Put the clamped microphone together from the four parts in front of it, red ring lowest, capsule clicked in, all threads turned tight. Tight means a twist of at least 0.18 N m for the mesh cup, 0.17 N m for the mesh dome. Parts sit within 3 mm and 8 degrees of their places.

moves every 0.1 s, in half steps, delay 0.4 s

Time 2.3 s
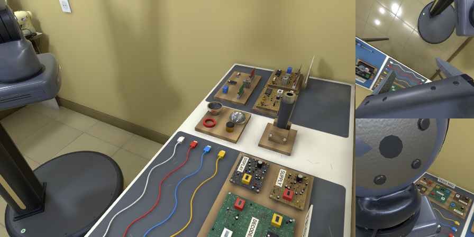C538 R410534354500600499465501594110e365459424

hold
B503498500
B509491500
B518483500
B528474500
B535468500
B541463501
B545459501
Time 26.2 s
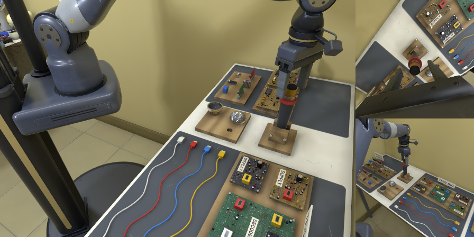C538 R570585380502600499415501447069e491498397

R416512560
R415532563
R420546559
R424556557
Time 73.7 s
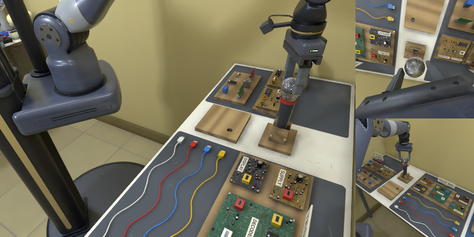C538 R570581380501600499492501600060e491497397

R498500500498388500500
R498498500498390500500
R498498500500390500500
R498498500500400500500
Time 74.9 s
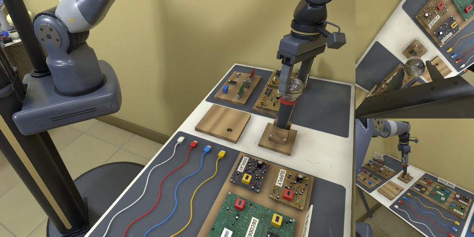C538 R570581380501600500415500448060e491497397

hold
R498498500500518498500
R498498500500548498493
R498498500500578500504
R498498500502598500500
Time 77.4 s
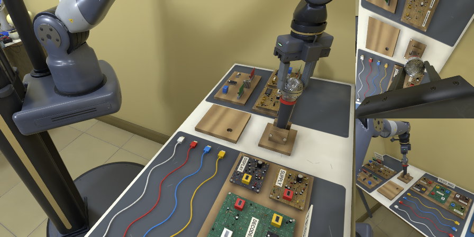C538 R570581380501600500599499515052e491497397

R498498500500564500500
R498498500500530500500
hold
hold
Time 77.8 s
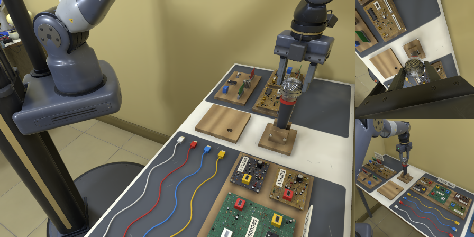C538 R570581380501600500571499430052e491497397

R498498499500500498510
R498498499500500498508
R498498500500500500500
R498498500
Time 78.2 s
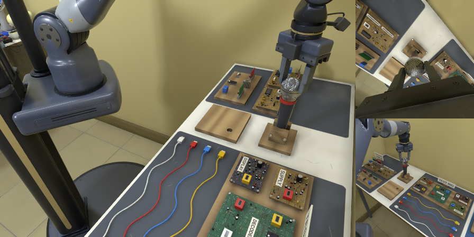C538 R570581380501600500548499412052e491497397

R498498500500494500500
R498498500500468500500
R498498500500436500500
R498498500500410500500
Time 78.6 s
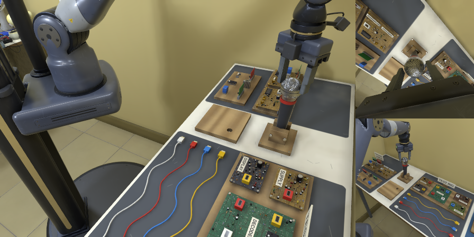C538 R570581379501600500548499412060e491497397

R498498500500398500500
R498498500500392500500
R498498499500386500500
R498498499500386500500
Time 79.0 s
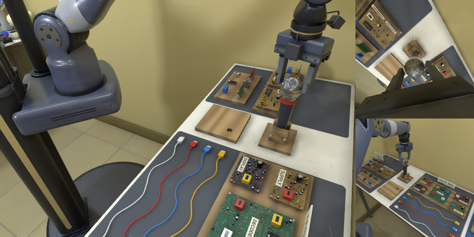C538 R570581380501600500568499427060e491497397

R498498500500386500500
R498498500500386500500
R498500500500388500500
R498500500500388500500
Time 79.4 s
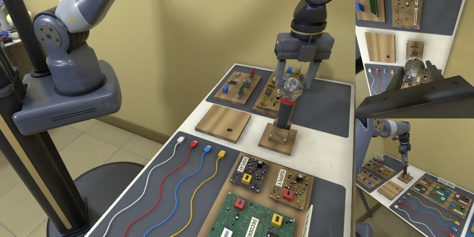C538 R570581380501600500599499486060e491497397

R498498500498388500500
R496496501498390500500
R496498501500386500500
R498498499500386500500
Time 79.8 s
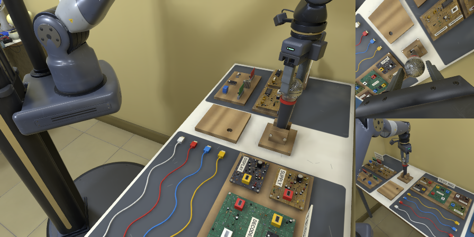C538 R570581380501600500576499565060e491497397

R498498499500388500500
R498498500500390500500
R498498500500386500500
R498498500500388500500
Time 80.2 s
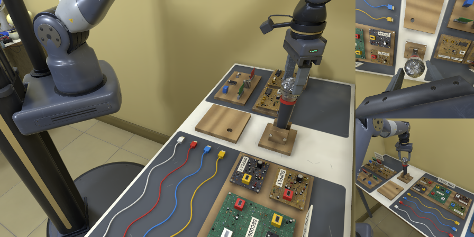C538 R570581380501600500493500600060e491497397

R498498500500390500500
R498500500500386500500
R498500500500390498500
R498498500500404498500
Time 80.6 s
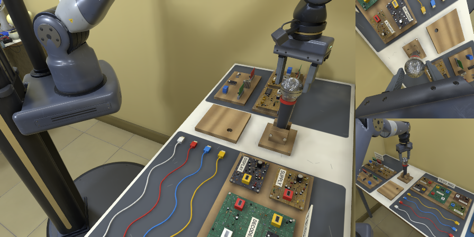C538 R570581380501600500421501561060e491497397

R498496499498420500500
R498498499498452500500
hold
R498498500
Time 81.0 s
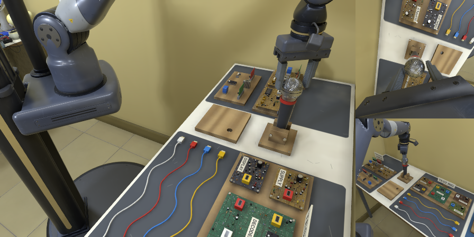C538 R570582380501600500401501484060e491497397

hold
R498498500500500500486
hold
hold
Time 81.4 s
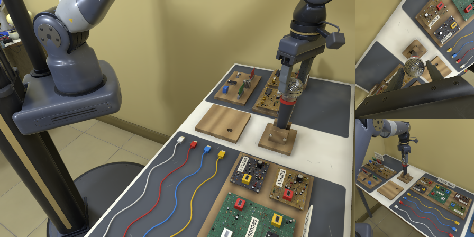C538 R570581379501600499415501448060e491497397

hold
R498498500500506500500
R498498500500532500493
R498498500502564500504
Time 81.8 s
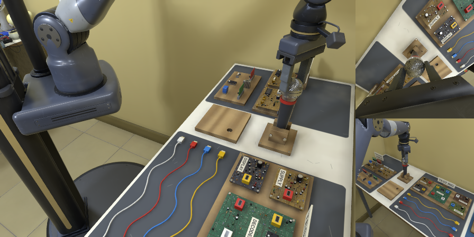C538 R570581380501600499415501448052e491497397

R498498500502588500500
R498498500500604500500
R498498499500610498500
R498498499500612498500
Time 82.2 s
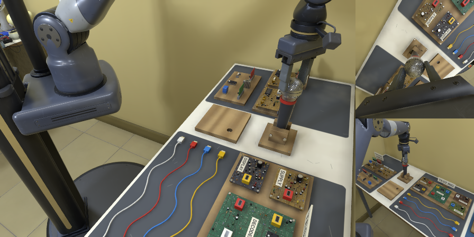C538 R570581380501600499407501462052e491497397

R498498499500614500500
R498498500500614500500
R498498500500612498500
R498498500500614498500
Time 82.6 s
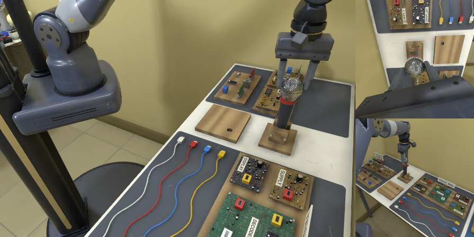C538 R570581380501600500407501537052e491497397

R498498500500614500500
R498498500500614500500
R498498500500612500500
R498498500500612498500
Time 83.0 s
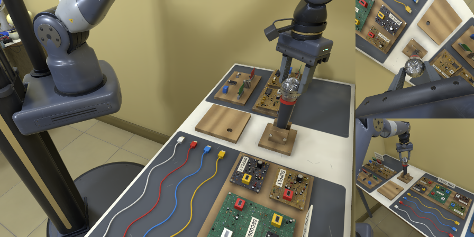C538 R570581380501600500465501594052e491497397

R498498500500612498500
R498498500502610500500
R498498500502610500500
R498498500500614500500
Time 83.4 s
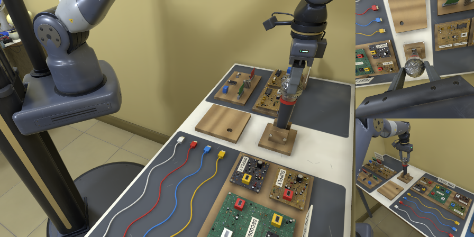C538 R570581380501600500547500588052e491497397

R498498500500612498500
R498498500500614498500
R498498500501614498500
R498498500501610498500
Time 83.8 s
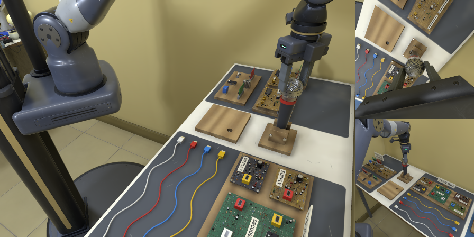C538 R570581380501600500597499525052e491497397

R498498500500598500500
R498498500500580500500
R498498500500548498500
hold
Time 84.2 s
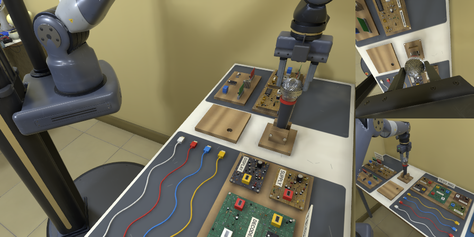C538 R570582380501600500583499445052e491497397

hold
hold
R498498500500500500510
R498498500500500500508
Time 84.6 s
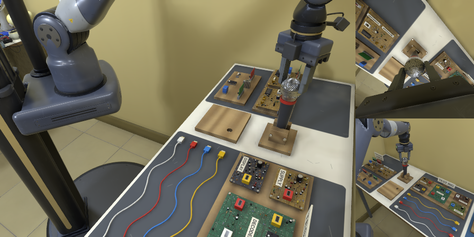C538 R570582380501600500549499413052e491497397

hold
hold
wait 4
R498498500500482500500
R498498500500452500500
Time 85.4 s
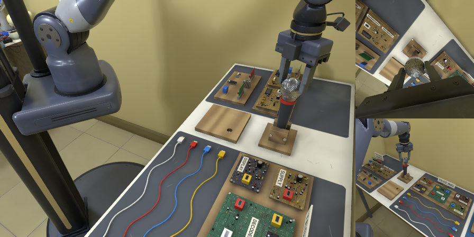C538 R570582380501600500548499412058e491497397

R498500500498424500500
R498500499498406500500
R498498499500396500500
R498498499500396500500
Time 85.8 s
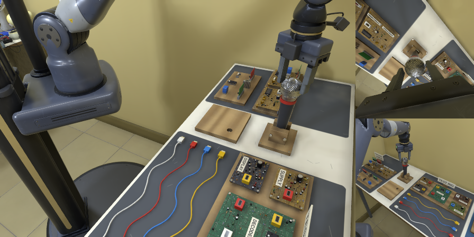C538 R570581380501600500549499413060e491497397

R498498500500394500500
R498498500500392500500
R498498500500394500500
R498498500500394500500
